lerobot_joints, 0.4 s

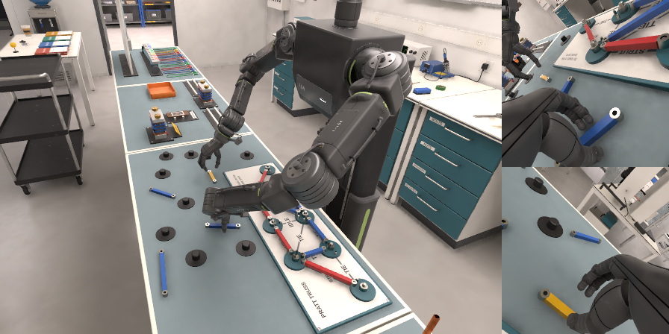R joints 11 62 -60 118 2 -52 74, 381 -247 52, 0 0 -100, 100 2 0, 31, tips 13 18 105, 20 61 105, 5 61 105, -9 34 56, -18 33 50. L joints 58 25 -102 72 111 -45 -85, 417 38 13, 0 0 -100, 39 92 0, 30, tips 13 -18 105, 20 -61 106, 5 -60 105, -8 -34 56, -18 -33 50. Torso joints 905. Base. Camera 639 757 737, -33 -77 -55, -93 37 3
{"right_j1.pos": 11.4, "right_j2.pos": 61.9, "right_j3.pos": -59.9, "right_j4.pos": 117.8, "right_j5.pos": 1.8, "right_j6.pos": -52.0, "right_j7.pos": 74.4, "right_grip.pos": 38, "right_thumb_x.pos": 12.7, "right_thumb_y.pos": 17.7, "right_thumb_z.pos": 104.7, "right_index_x.pos": 19.9, "right_index_y.pos": 60.9, "right_index_z.pos": 105.5, "right_middle_x.pos": 5.2, "right_middle_y.pos": 60.7, "right_middle_z.pos": 105.5, "right_ring_x.pos": -8.5, "right_ring_y.pos": 33.9, "right_ring_z.pos": 55.9, "right_little_x.pos": -18.0, "right_little_y.pos": 32.9, "right_little_z.pos": 50.5, "left_j1.pos": 57.6, "left_j2.pos": 24.8, "left_j3.pos": -102.1, "left_j4.pos": 72.1, "left_j5.pos": 111.4, "left_j6.pos": -44.6, "left_j7.pos": -84.8, "left_grip.pos": 37, "left_thumb_x.pos": 12.7, "left_thumb_y.pos": -18.2, "left_thumb_z.pos": 104.6, "left_index_x.pos": 19.7, "left_index_y.pos": -60.7, "left_index_z.pos": 105.6, "left_middle_x.pos": 5.0, "left_middle_y.pos": -60.3, "left_middle_z.pos": 105.3, "left_ring_x.pos": -8.2, "left_ring_y.pos": -33.6, "left_ring_z.pos": 55.7, "left_little_x.pos": -18.0, "left_little_y.pos": -33.1, "left_little_z.pos": 50.4, "t1.pos": 904.9, "forward.pos": 0.0, "left.pos": 0.0, "turn_left.pos": 0.0}

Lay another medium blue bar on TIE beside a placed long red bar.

{"right_j1.pos": 11.4, "right_j2.pos": 61.9, "right_j3.pos": -59.9, "right_j4.pos": 117.8, "right_j5.pos": 1.8, "right_j6.pos": -52.0, "right_j7.pos": 74.4, "right_grip.pos": 38, "right_thumb_x.pos": 12.8, "right_thumb_y.pos": 17.5, "right_thumb_z.pos": 104.1, "right_index_x.pos": 19.3, "right_index_y.pos": 61.0, "right_index_z.pos": 105.3, "right_middle_x.pos": 4.7, "right_middle_y.pos": 60.3, "right_middle_z.pos": 105.2, "right_ring_x.pos": -8.6, "right_ring_y.pos": 33.9, "right_ring_z.pos": 55.9, "right_little_x.pos": -17.7, "right_little_y.pos": 33.0, "right_little_z.pos": 50.6, "left_j1.pos": 57.6, "left_j2.pos": 24.8, "left_j3.pos": -102.1, "left_j4.pos": 72.1, "left_j5.pos": 111.5, "left_j6.pos": -44.6, "left_j7.pos": -84.8, "left_grip.pos": 5, "left_thumb_x.pos": 14.9, "left_thumb_y.pos": -36.4, "left_thumb_z.pos": 103.8, "left_index_x.pos": 18.5, "left_index_y.pos": -50.9, "left_index_z.pos": 106.0, "left_middle_x.pos": 3.5, "left_middle_y.pos": -48.7, "left_middle_z.pos": 104.4, "left_ring_x.pos": -8.2, "left_ring_y.pos": -33.7, "left_ring_z.pos": 56.1, "left_little_x.pos": -17.8, "left_little_y.pos": -32.7, "left_little_z.pos": 50.1, "t1.pos": 904.9, "forward.pos": 0.1, "left.pos": 0.0, "turn_left.pos": 0.0}
